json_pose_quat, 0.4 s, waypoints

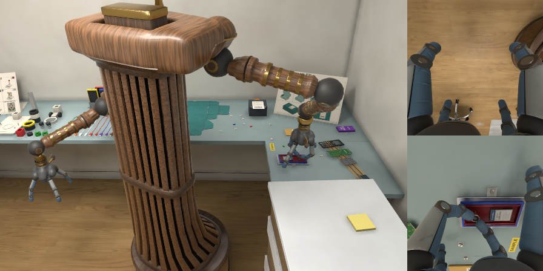R 456 -523 804, 0 0 -100, 28 96 0, 13, tips 0 -16 163, 136 0 165, 0 16 163, -136 0 165. L -334 622 663, 0 0 -100, 96 -27 0, 195, tips 0 110 179, 110 0 179, 0 -110 179, -110 0 179. Base. Camera -1053 -930 1866, 70 48 -52, 54 -84 -4
{"right": {"position": [0.456, -0.523, 0.804], "rotation": [0.000, 0.142, 0.990, 0.001], "gripper": 0.013, "thumb": [0.000, -0.016, 0.163], "index": [0.136, 0.000, 0.165], "middle": [0.000, 0.016, 0.163], "ring": [-0.136, 0.000, 0.165]}, "left": {"position": [-0.334, 0.622, 0.663], "rotation": [0.000, 0.797, 0.604, 0.002], "gripper": 0.195, "thumb": [0.000, 0.110, 0.179], "index": [0.110, 0.000, 0.179], "middle": [0.000, -0.110, 0.179], "ring": [-0.110, 0.000, 0.179]}, "base": [0.000, 0.000, 0.000]}

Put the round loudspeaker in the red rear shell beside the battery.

{"right": {"position": [0.457, -0.522, 0.797], "gripper": 0.009, "thumb": [0.000, -0.015, 0.162], "index": [0.137, 0.000, 0.165], "middle": [0.000, 0.014, 0.162]}, "left": {"position": [-0.334, 0.621, 0.663], "rotation": [0.002, 0.798, 0.602, 0.001]}}
